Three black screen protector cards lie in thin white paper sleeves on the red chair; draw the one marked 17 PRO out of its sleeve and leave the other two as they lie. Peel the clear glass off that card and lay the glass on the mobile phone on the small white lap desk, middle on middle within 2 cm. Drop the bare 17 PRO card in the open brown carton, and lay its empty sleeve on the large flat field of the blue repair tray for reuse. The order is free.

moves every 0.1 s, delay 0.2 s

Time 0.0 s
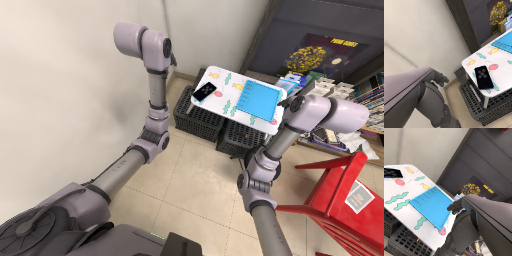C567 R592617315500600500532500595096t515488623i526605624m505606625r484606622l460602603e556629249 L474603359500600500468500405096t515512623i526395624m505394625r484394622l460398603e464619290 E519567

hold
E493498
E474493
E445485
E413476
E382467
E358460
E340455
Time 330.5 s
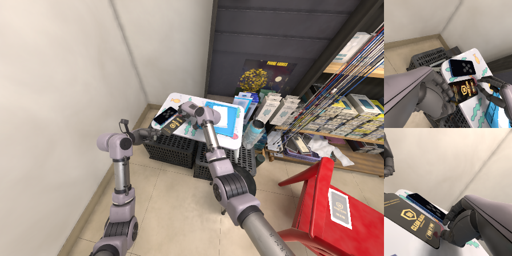C553 R485642383460584535436446555009t515535624i521559625m505559625r489540566l473538560e532616275 L456636346590536522541442430012t515467625i522440625m505440626r489460566l473462559e439643246 E497553

L502496503510512511500m500499500
L503497503510512511500m500500499
Rt501499501 L503497503510512511500t500502500i500498500m500498500
L503497503510512511500t501500500i500499500m500499500
L503497503510512511500t500502500i500497500m500497500
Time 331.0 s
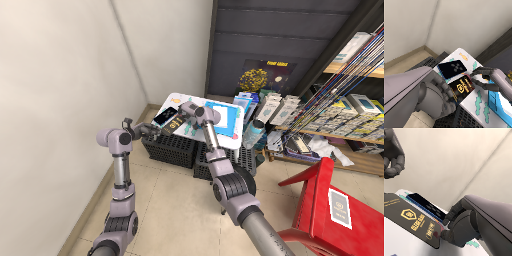C553 R485642383460584535436446555009t515535624i521559625m505559625r489540566l473538560e532616275 L457634347585551510533463413012t515467625i522440625m505440625r489460566l473462559e439641250 E497553

L503498503510512511500t500500499i500500501m500500499
Rt500499500 L503499503511512511500t500503500i500497500m500498500
L504499504511512512500t500501500i500500499m500500501
L505499504510512512500t500504500i500497499m500497500
L505499504510512511500t500501500i500499500m500499500
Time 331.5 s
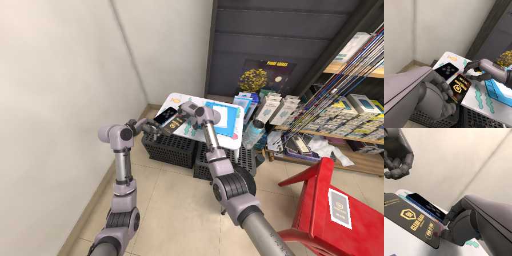C553 R485642383460584535436446555008t515535625i521559625m505559625r489540566l473538560e532616275 L458634348575566504518486403017t515469624i522437625m505437625r489460566l473462559e441639253 E497553

L504500504510512511500t500503500i500497501m500496500
L504500504511512511500t500501500i500499500m500499500
L505500503511512511500t500503500i500497500m500497500
L505501503510512512500t500501500i500499500m500500499
L505501504510511512500t500503500i500497500m500497500
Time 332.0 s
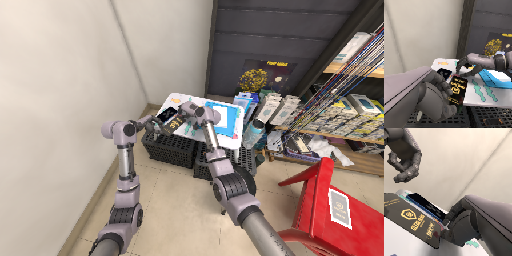C553 R485642383460584535436446555008t515535625i521559625m505559625r489540566l473538560e532616275 L460634351561579503497505400023t515472624i522434625m505434625r489460566l473462559e444637255 E497553

L505501504511511512500t500501500i500499500m500499500
L506501504511512511500t500504500i500497500m500496500
Rt499499500 L506502504511512511500t500501500i500499500m500499500
L505502504510511511500t500503500i500497500m500497500
Rt499498500 L505503504510511512500t500501500i500499500m500499500
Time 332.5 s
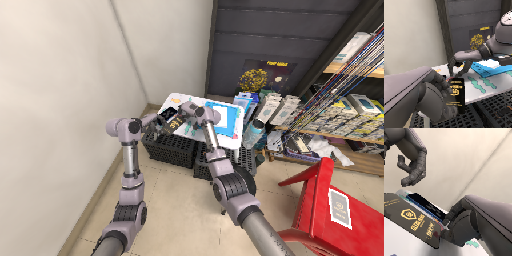C553 R485642383460584535436446555008t515535624i521559625m505559625r489540566l473538560e532616275 L462635353542590508471522407031t515476624i523430625m505430625r489460566l473462559e448635257 E497553

L506502504511512512500t500503500i500497500m500497500
L506503504511512512500t500501500i500499500m500499500
L506503503511511512500t500504500i500497500m500497500
L506503503510511511500
L504502502507508508500
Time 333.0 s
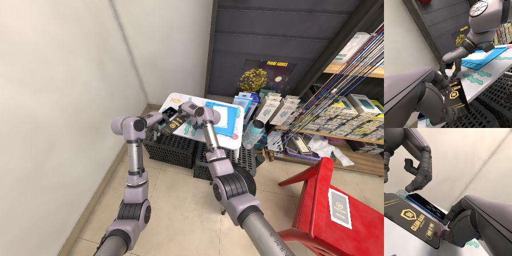C553 R485642383460584535436446555009t515535624i521559625m505559625r489540566l473538560e532616275 L464637356525595519448530420036t515478624i523427625m505427625r489460566l473462559e452634258 E497553

hold
hold
L500503500500500500500
L499506499
Rt501500500 L499507499
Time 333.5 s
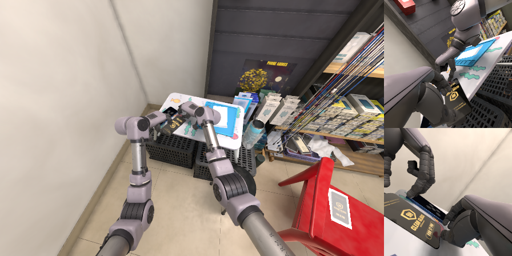C553 R485642383460584535436446555009t515535624i521559625m505559625r489540566l473538560e532616275 L465637356520595524440531426040t515481624i523426625m505426625r489460566l473462559e453634258 E497553

L499505499
Rt501500501 L500504500
L500503500
hold
hold
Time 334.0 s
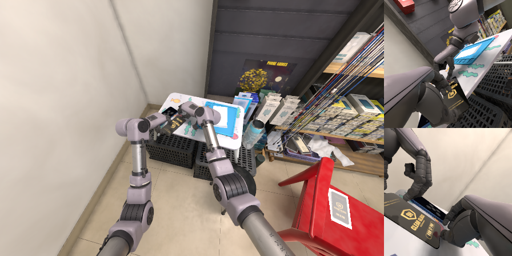C553 R485642383460584535436446555008t515535624i521559625m505559625r489540566l473538560e532616275 L465640356519595524440531426040t515481624i523426625m505426625r489460566l473462559e453635257 E497553

hold
Rt499499500
L500501500
L500502500
hold
Rt500498500 L500502500
L500502500
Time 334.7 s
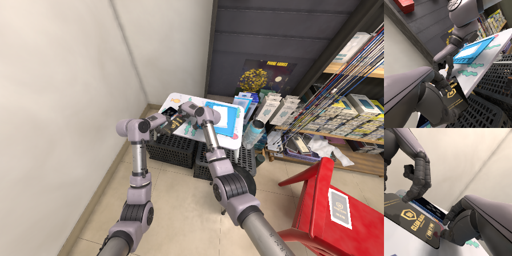C553 R485642383460584535436446555008t515536625i521559625m505559625r489540566l473538560e532616275 L465641356519595524440531426040t515481624i523426625m505426625r489460566l473462559e453635257 E497553

L500502500
L500502500
hold
L500500500
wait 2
Lt501500500
hold
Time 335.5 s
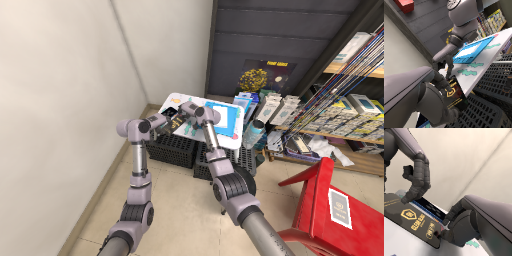C553 R485642383460584535436446555009t515535624i521559625m505559625r489540566l473538560e532616275 L465641356519595524440531426040t515481624i523426625m505426625r489460566l473462559e453635257 E497553

hold
hold
L501501500
L501502500
L501502500
L501502501t499500500
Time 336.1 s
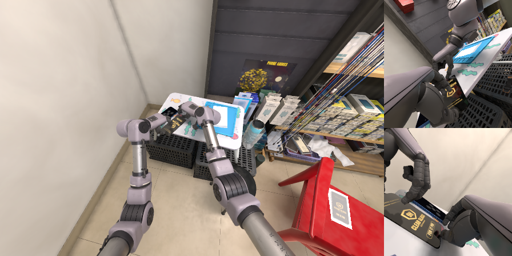C553 R485642383460584535436446555009t515535624i521559625m505559625r489540566l473538560e532616275 L465641356519595524440531426040t516481624i523426625m505426625r489460566l473462559e453635257 E497553

L501503501t499500501
hold
L501504500
Lt499501500
Rt500499500 L501504499
Lt499502500
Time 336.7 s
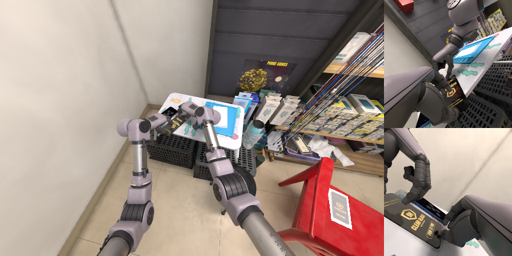C553 R485642383460584535436446555009t515535624i521559625m505559625r489540566l473538560e532616275 L465641357519595524440530426039t515480625i523426625m505426625r489460566l473462559e453635257 E497553

hold
hold
Lt499503500
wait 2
Rt500499501 L501504500
Lt500503500
L501504500
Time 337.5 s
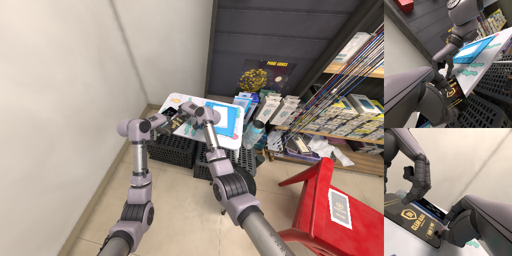C553 R485642383460584535436446555009t515535624i521559625m505559625r489540566l473538560e532616275 L465641357519595524440530426039t515480624i523426625m505426625r489460566l473462559e453635257 E497553

hold
L501504500t500503501
hold
Rt500499500
hold
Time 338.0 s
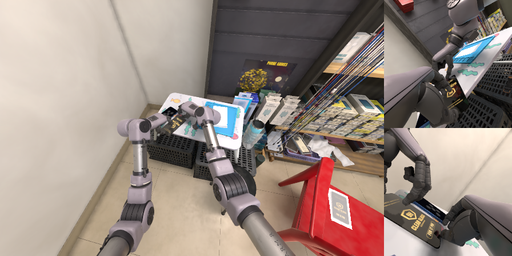C553 R485642383460584535436446555008t515535625i521559625m505559625r489540566l473538560e532616275 L465641357519595524440530426040t515481624i523426625m505426625r489460566l473462559e453635257 E497553

hold
L502505500
Lt499503500
hold
hold
Rt501499500 Lt499501501
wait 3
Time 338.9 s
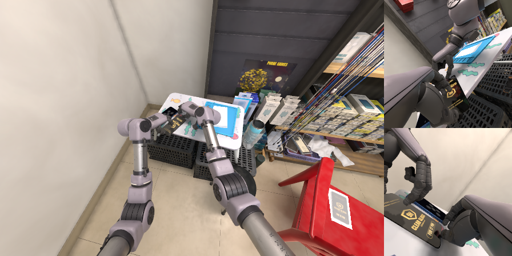C553 R485642383460584535436446555008t515536624i521559625m505559625r489540566l473538560e532616275 L465641357519595523440530426041t515482625i523426625m505426625r489460566l473462559e454635257 E497553

L502506500
Lt499501500
L502507500t499500500
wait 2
Rt501498500 L502507500t498499500
L503507501
Rt501498501
Lt499498499
Rt501498501
Rt501498501 Lt499497500
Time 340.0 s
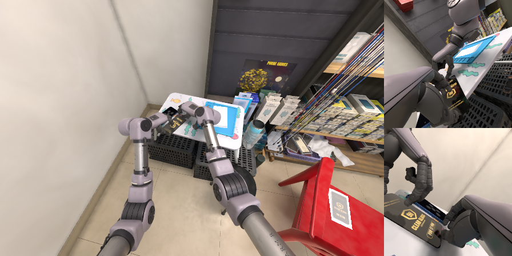C553 R485642383460584535436446555008t515535624i521559625m505559625r489540566l473538560e532616275 L466641358519596523440530426042t515483624i523426625m505426625r489460566l473462559e454634258 E497553

hold
Lt499496500
hold
L502507501t499496500
Rt502498500 Lt500495500
L503507501
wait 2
Rt503499500
